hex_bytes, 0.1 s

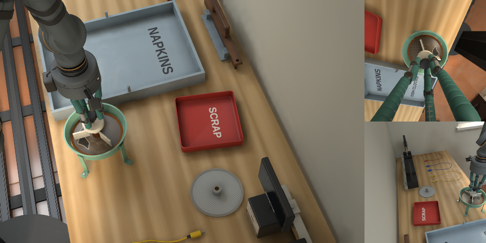R -266 1022 682, 0 100 0, -28 0 -96, 28. Camera 1187, -3 84 54, 100 4 0

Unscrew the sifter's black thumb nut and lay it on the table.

8008007F27FC7F8527D85
